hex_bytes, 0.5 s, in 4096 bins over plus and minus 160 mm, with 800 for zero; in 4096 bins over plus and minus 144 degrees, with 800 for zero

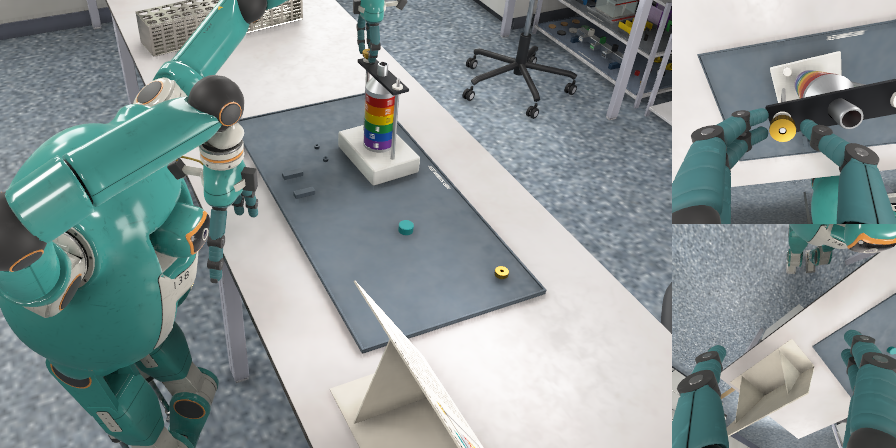R -148 741 828, 0 100 0, 21 0 98, 126, tips 0 -75 146, 12 74 147, -12 74 147. L 89 831 1592, 0 100 0, 20 0 -98, 35, tips 0 27 145, 12 -25 146, -12 -25 147. Base. Camera 1108, 1 65 76, 100 -1 0

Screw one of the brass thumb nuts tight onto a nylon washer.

8008008008008008000008008008008008008008008008008197E480580180247AB98800800800800800800800800800800800800
